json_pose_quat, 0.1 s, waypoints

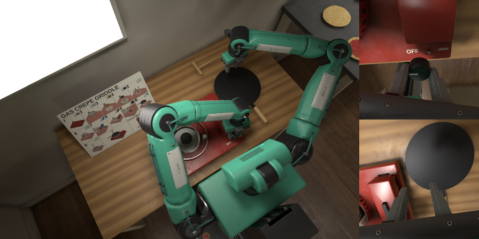R 525 -281 252, 0 0 -100, -1 -100 0, 36. L 267 -132 146, -20 6 -98, -28 -96 0, 34. Base. Camera 73 235 1280, 33 -16 -93, -52 -85 -4
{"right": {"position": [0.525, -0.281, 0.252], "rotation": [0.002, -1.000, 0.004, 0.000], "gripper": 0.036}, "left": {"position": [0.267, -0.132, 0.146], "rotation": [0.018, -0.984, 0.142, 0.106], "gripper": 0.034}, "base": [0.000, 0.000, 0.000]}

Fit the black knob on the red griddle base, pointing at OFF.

{"right": {"position": [0.526, -0.280, 0.252], "rotation": [0.001, -1.000, 0.000, 0.005]}, "left": {"position": [0.261, -0.150, 0.105], "rotation": [0.011, -0.986, 0.131, 0.106], "gripper": 0.024}}
